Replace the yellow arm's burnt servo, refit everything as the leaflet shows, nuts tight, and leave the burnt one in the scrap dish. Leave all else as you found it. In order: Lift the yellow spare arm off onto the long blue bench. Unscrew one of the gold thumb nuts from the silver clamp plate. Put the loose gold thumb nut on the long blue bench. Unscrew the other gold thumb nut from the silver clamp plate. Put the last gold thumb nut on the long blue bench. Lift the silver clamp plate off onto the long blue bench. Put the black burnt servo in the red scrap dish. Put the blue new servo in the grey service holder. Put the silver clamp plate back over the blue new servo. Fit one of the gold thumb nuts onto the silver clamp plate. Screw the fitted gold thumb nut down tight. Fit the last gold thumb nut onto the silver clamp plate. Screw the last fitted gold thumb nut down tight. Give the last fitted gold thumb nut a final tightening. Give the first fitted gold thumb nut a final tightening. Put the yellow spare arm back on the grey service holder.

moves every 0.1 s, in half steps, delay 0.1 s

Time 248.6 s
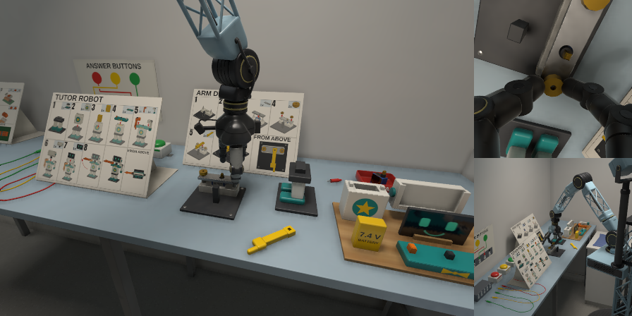C524 R500573387499600506492494600017t500479674i530597676m500519677r470598675e450416326

R500502500500566500500
R500502500500546500500i500498500r500499500e471504520
R500502500
hold
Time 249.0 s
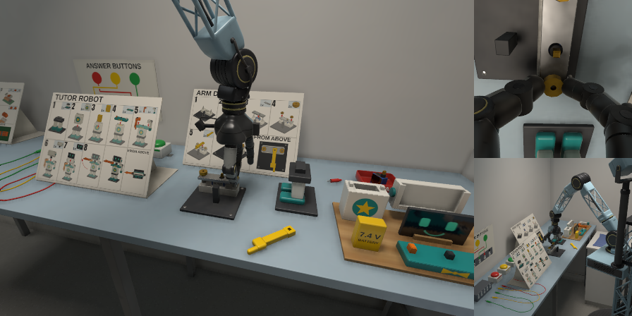C524 R500573387501600506524494597017t500479674i530596676m500519677r470594676e445416329

hold
R500502500500526500500
R500502500500544500500
R500502500498534500500
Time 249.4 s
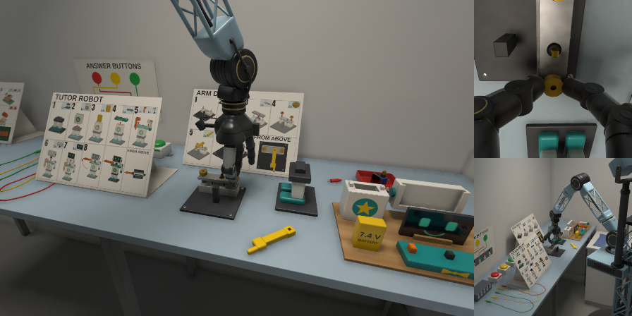C524 R500573387501600505531494595017t500479674i530595676m500519677r470594676e444417330

hold
R500502500500504500500
hold
R502502500500506500500
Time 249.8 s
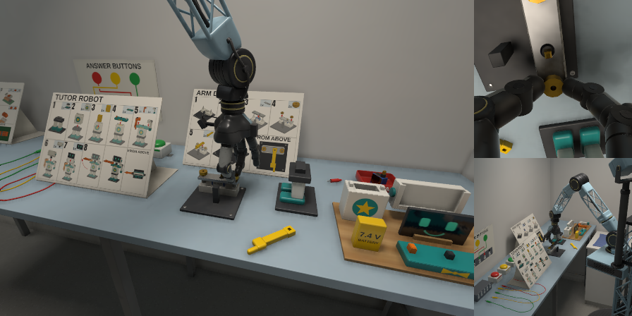C524 R500573387502600505544495590017t500479674i530595676m500520677r470594676e442417331

R500502500498526500500
R500502500498544500500
R502502500500534500500
Rm500452470
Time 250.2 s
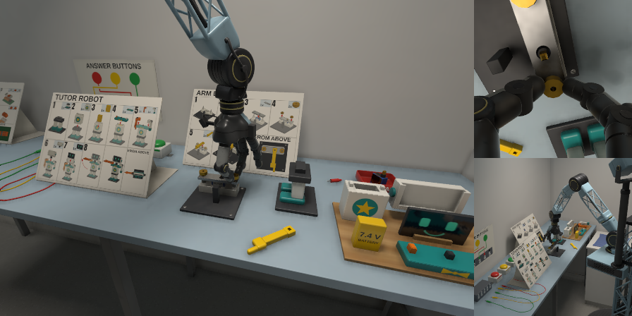C524 R499572387503600505557494582017t500479674i530595676m500520678r470594676e439417333

hold
R504502497498504500500
hold
hold
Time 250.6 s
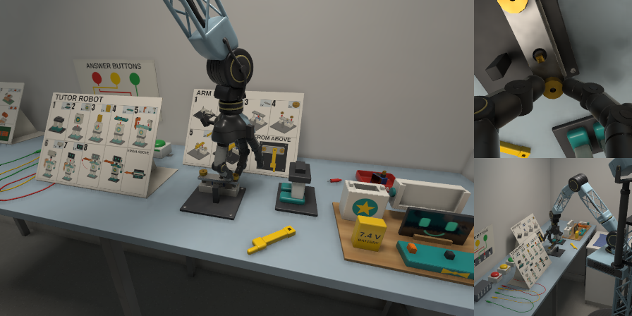C524 R499572388503600505561494579017t500479674i530595676m500520678r470594676e438417333

R504504497498524502500
R504504497498542502500
R504504497498534500500
R502504498498516500500
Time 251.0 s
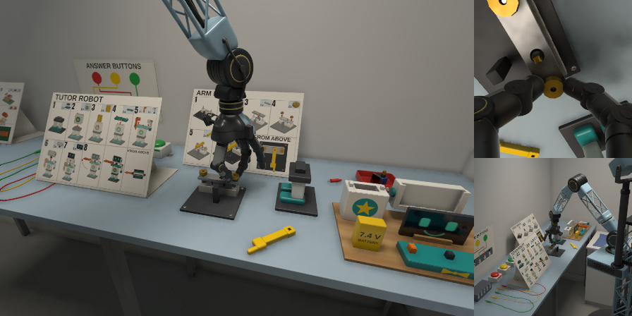C524 R499572387503600505571494570019t500478675i530595676m500521678r470594676e437418335

hold
hold
R502504500500506500500t500529486i500503499m500455473r500503499
Rt500515494i500514493m500473487r500513493
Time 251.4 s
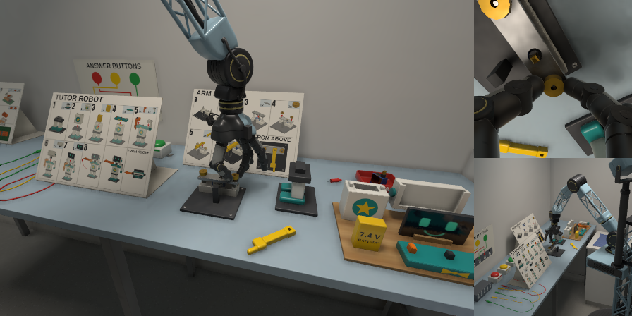C524 R499572387504600504575495566020t500478675i530595676m500521679r470595676e436418335

Rt500498500i500518490m500497497r500524486
Rt500492501i500521487m500507499r500521487
Rt500491501i500518487m500508500r500515489
Rt500491501m500509501r500509493
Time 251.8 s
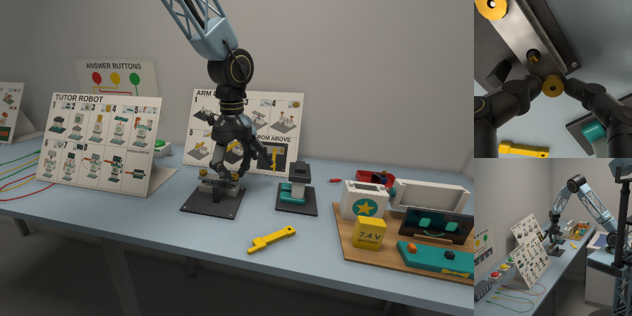C524 R500573387504600504576495565023t500476675i530613666m500522677r470616664e436418336

Rt500493501m500503501
Rt500497501
Rt500501500m500499500
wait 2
R500498500
R500486500t500501500
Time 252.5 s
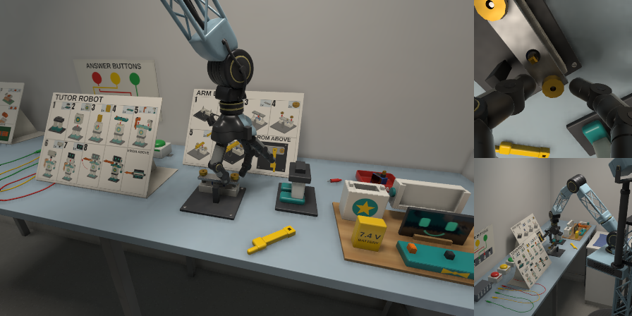C524 R500573387504600504576495564037t500469676i530624658m500529678r470624657e436418336

R500468500
R498464498500478500500
R498480498500442500500
R502496498500414500500
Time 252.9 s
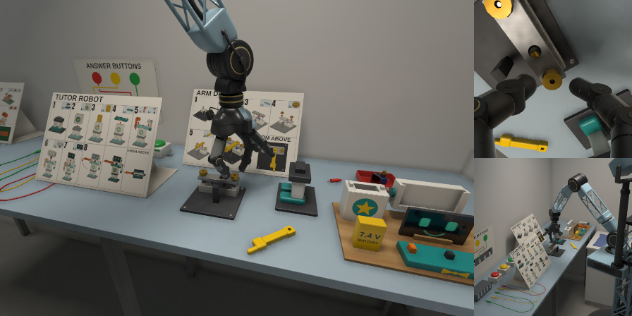C524 R500569387504600504575495566036t500469676i530624658m500529678r470624657e435416333

R504500499500404500500
R502498500500402500500e544496472
R500498500500402500500
R500500500500402500500
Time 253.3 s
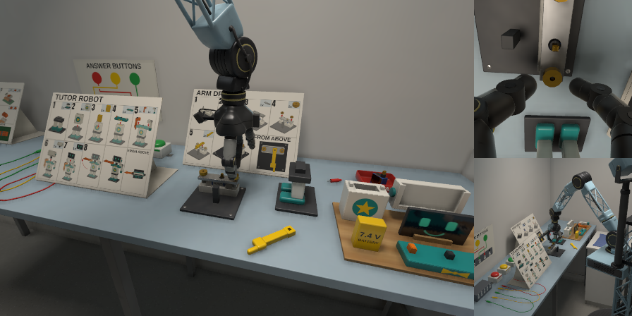C524 R500567387501600505513495599036t500470676i530624658m500529678r470624657e444414326

R502500498500402500500
R502502500500408500500
R500516500500442502500
R500528500
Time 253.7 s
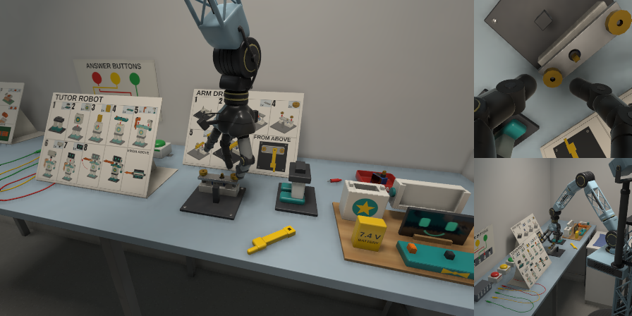C524 R500567387498600504444495583036t500470676i530624658m500529678r470624657e454414320

R500526500
R500516500
hold
hold
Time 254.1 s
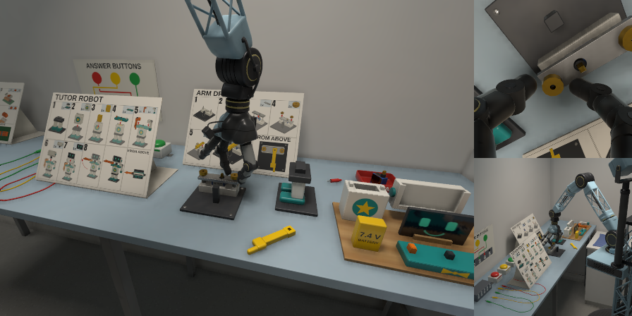C524 R500572387496600504437495577036t500470676i530624658m500529678r470624657e457417322

hold
Rt500503500m500496500
Rt500507500m500493500
Rt500510500m500490500
Rt500503499m500495498
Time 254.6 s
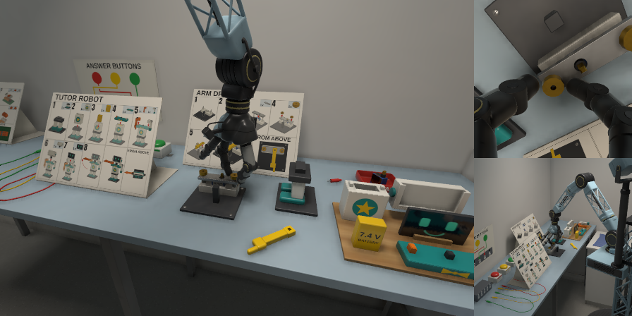C524 R500572387496600504437495578027t500474676i530624658m500524678r470624657e457417322

Rt500513495i500498501m500479492r500496503
Rt500524489i500495504m500463481r500493506
R500502500t500532484i500492506m500453472r500493506
R502502500500504498500i500494505r500492506
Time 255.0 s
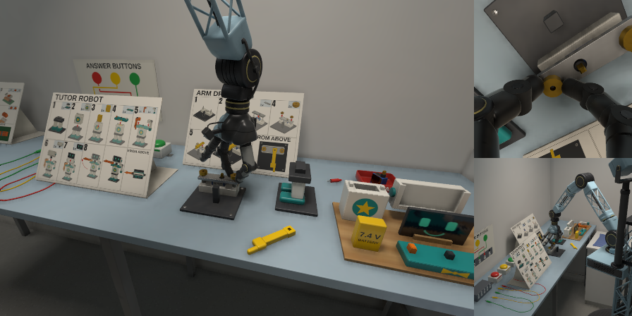C524 R500572387496600504437495578018t500478675i530617664m500519677r470620661e457417322

R500502500500524500500i500496503r500492506
R500502500500548500500i500498501r500492506
R500502500500560500500i500498501r500492505
R504502503500558498500r500492505
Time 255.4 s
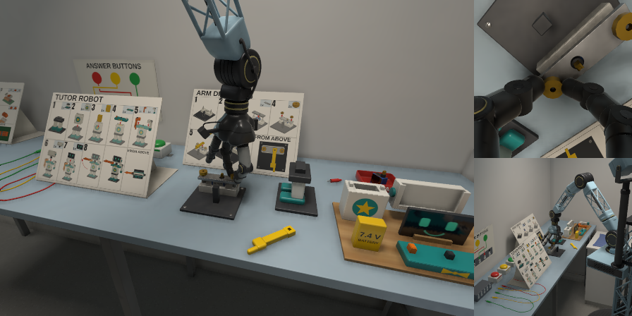C524 R499573387497600504451495587017t500479674i530609670m500519677r470612667e455417323

R506502503500538498500
R504502501500516500500r500494503
hold
Ri500504497r500495502
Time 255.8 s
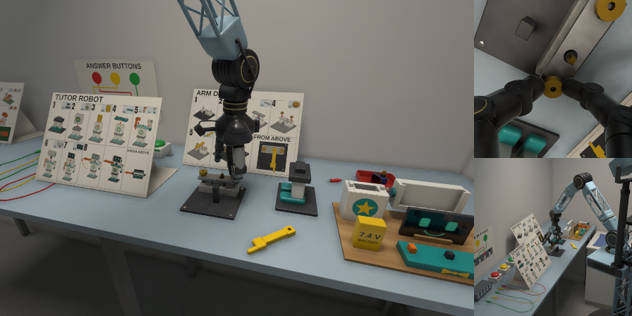C524 R499573387498600505477494597017t500479674i530604673m500519677r470602673e451416325

R504502501500506500500r500495502
R502502500500524500500
R502502500500542500500r500497502e473502521
R502502500500534500500
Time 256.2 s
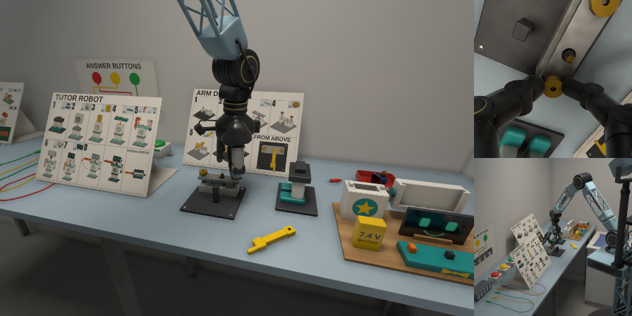C524 R499573387499600506487494599017t500479674i530602674m500519677r470596675e451416325

hold
hold
Rt500523490i500505497m500464482
R508502501498502498500t500508497i500502499m500487495
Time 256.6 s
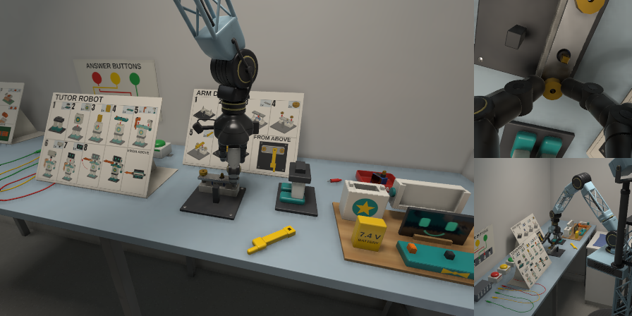C524 R499573387499600506497494600016t500479674i530602674m500518677r470595677e448416327

Rt500499500i500501500m500499500
Ri500499500m500501500
hold
Rt500500499i500497502
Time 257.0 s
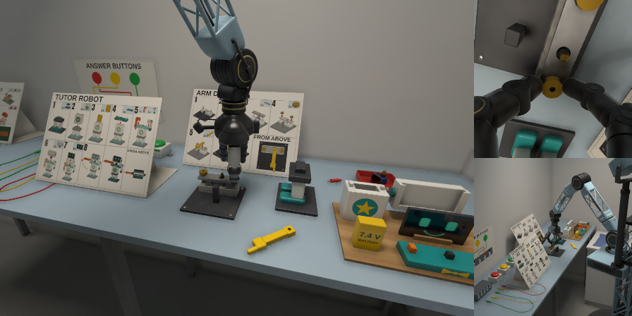C524 R499573387500600505498495600021t500476675i530601674m500521677r470595677e447416328

Rt500497500i500501500m500502500r500506497
Rt500497500i500502499m500503500
Rt500497500i500505497
Rt500499500i500508495m500502500r500507496
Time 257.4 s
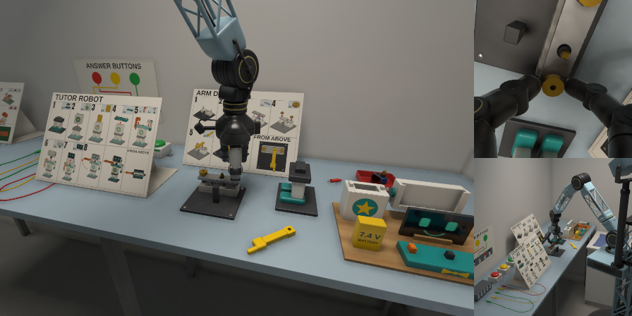C524 R500573387500600505498495600026t500474675i530602674m500524677r470600674e447417328

Rt500499501r500515491
Rt500499501i500511492m500502501r500516490
Ri500507495r500513491
Ri500512490r500507494
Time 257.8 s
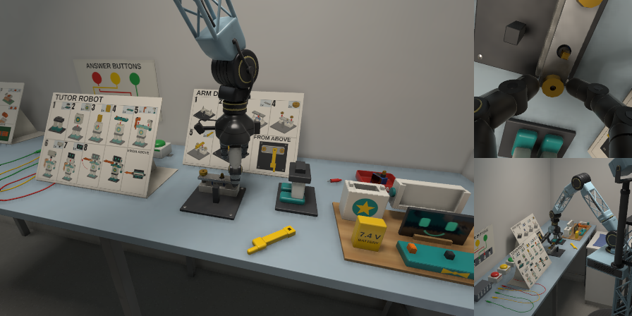C524 R500573387500600505498495600029t500472675i530610669m500525678r470614666e447417328

R500496500t500499500r500505496
R500480498i500509492r500505496
R501460496
R508442483500496500500i500507494r500505496
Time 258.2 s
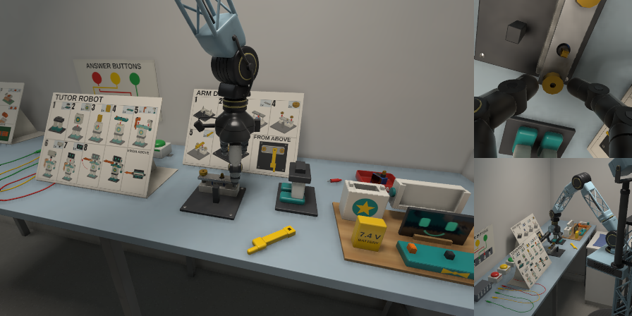C524 R500570387500600505498495600031t500471676i530618663m500526678r470621660e447416327

R519438466500490500500
R536456440500484500500
R549480420498478502500i500503497r500502498
R554496410498476502500
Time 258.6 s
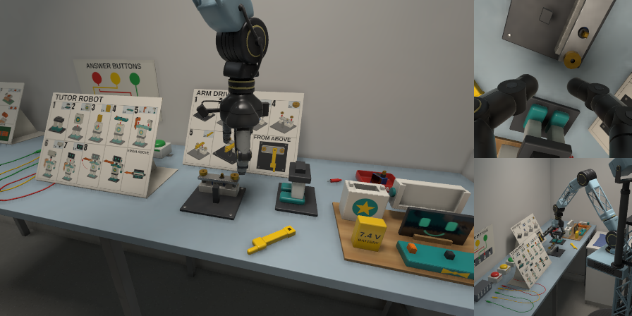C524 R505560378500600505489495599031t500471676i530623659m500526678r470623659e446409318

R555498408498476500500i500503497
R553500408498474500500
R553504408498474500500r500503497
R552516410498476500500
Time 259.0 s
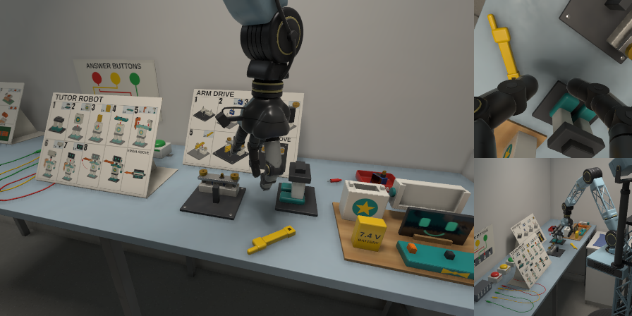C524 R516559358499600504470496595031t500471676i530622659m500526678r470623659e454406307

R547530418498478500500
R531554448498486500500
R515570476498494500500
R503564494
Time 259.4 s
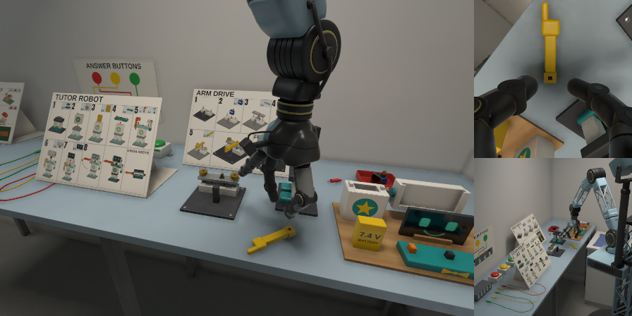C524 R524568344498600503457496590032t500471676i530622659m500526678r470622659e463408301

R500544500
R500522500
hold
hold
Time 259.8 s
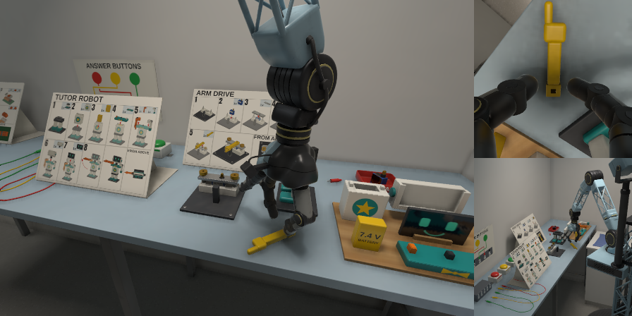C524 R525576343498600502457497590032t500471676i530622659m500526678r470622659e468414304

hold
hold
R498514502500498498500
R496530503500496498500
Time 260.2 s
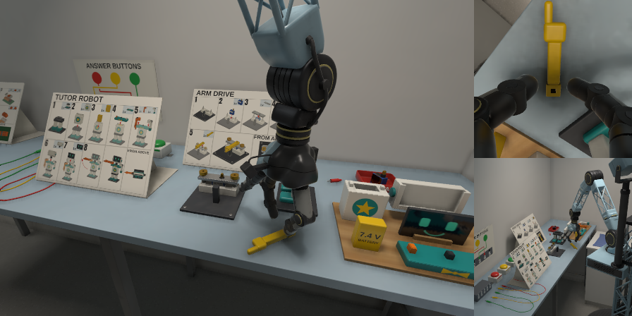C524 R525576343498600502457497590032t500471676i530622659m500526678r470622659e468414304

R496536503500496500500
R498534500e514520516
R500528498
R500522500
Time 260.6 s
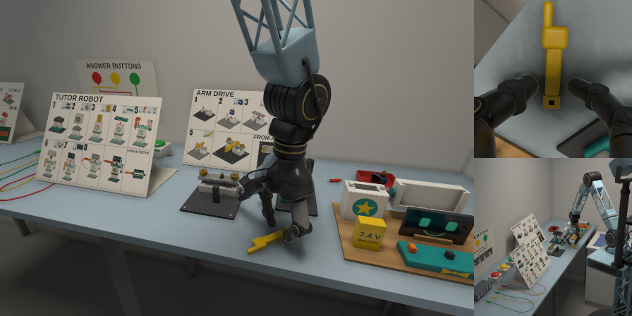C524 R524584344499600502455497589032t500471676i530622659m500526678r470622659e471417307

R500514500
hold
hold
Rt500502501i500502498m500496500r500502498
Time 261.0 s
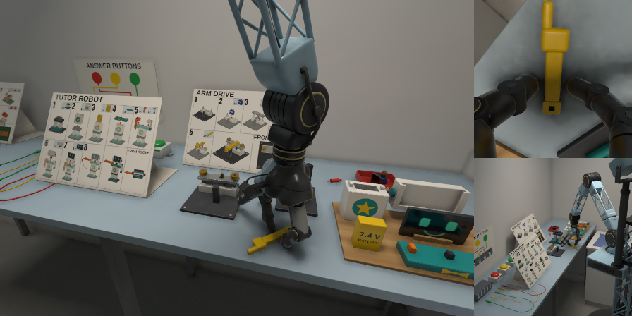C524 R524586344499600502455498589031t500471675i530622659m500526678r470622659e472419308

Rt500506501m500493500
R500504502t500509501m500490500
Rt500511500i500503497m500494500
Rt500506500m500495500
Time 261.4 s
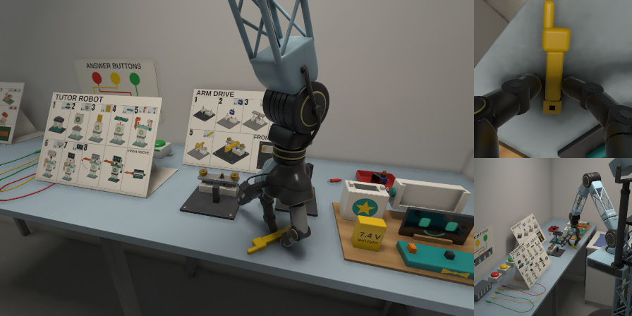C524 R524586344499600502455498589022t500475676i530621660m500520678r470621660e472419309

Rt500506500
Rt500504498i500503497m500492497r500502498
Rt500508496i500499501m500486494r500499501
Rt500512495i500495504m500481492r500495504
R498502502i500493506m500483493r500492506
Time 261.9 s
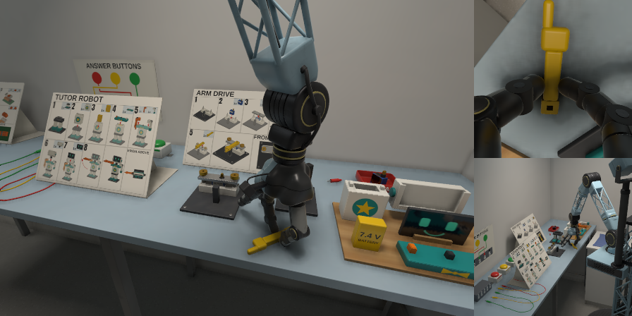C524 R524586344499600502455498589013t500479676i530619662m500515678r470620661e472419309

R498492502i500492506r500492506
R500478500i500493505r500492506
R500466500r500492505
R500464500i500499501r500495503
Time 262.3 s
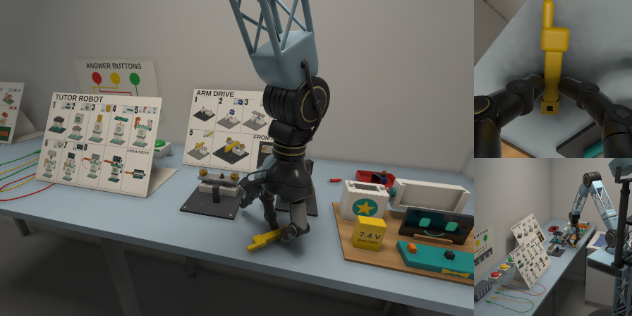C524 R524583344499600502455497589012t500480675i530608670m500515678r470610669e471418308

R500476500
Rr500496502
hold
R500500500r500495503
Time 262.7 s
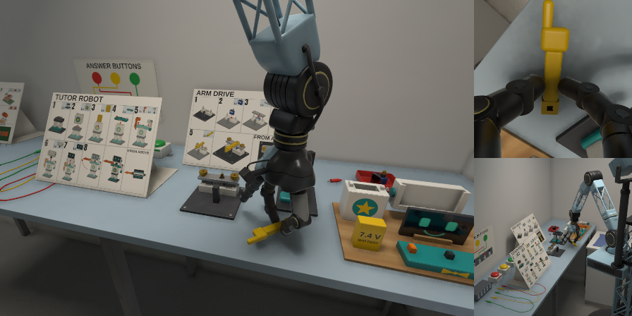C524 R524579344499600503455497589012t500480675i530608670m500515678r470604672e469415306

R500494500r500495502
R500478500
R498456502500498500500
R491430507500494500500r500496502
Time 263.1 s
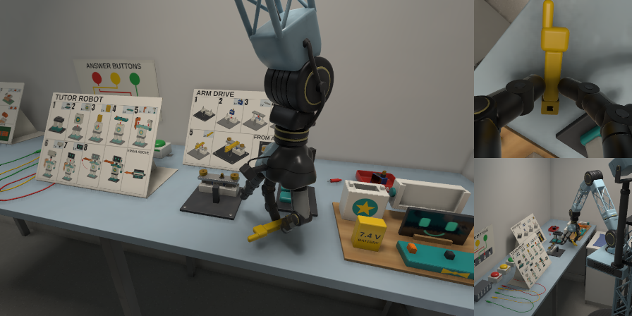C524 R524576344499600503455497589012t500480675i530608670m500515678r470598675e468414305

R483418518500488500500
R460430541498474502500
R439456564498460502500
R427480579498450502500
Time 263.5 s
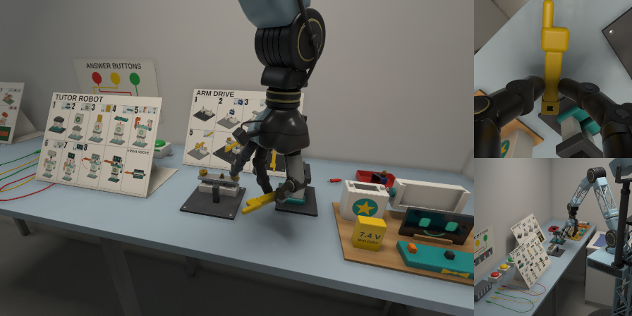C524 R518561350498600502443497582012t500480675i530608670m500515678r470595677e459406300

R425492581498448502500
R423498580500448502500e478504531
R422500582500448500500e479506534
R423502580500448500500e486508532
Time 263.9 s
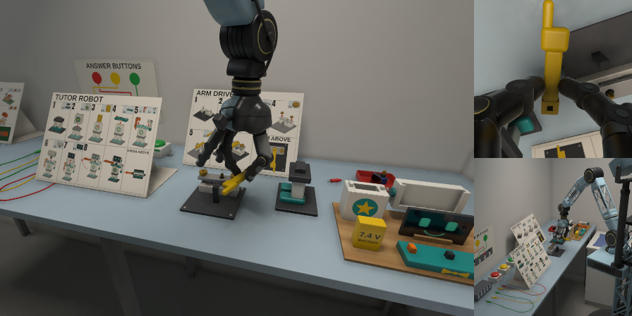C524 R502559367497600500416498554012t500480675i530608670m500515678r470595677e454406305

R429506575500452502500
R446520555500464502500
R467534534500478500500
R486538514500490500500
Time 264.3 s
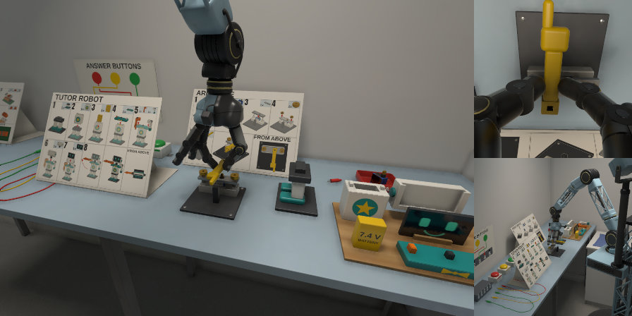C524 R489562381497600498403498526012t500480675i530608670m500515678r470595677e452408312

R497532506
R500518500
hold
hold
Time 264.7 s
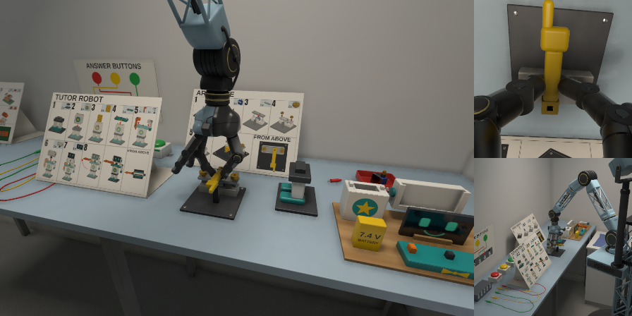C524 R488568383497600498403498523012t500480675i530608670m500515678r470595677e454412316

hold
hold
R500500498
R499502496502500500500
hold
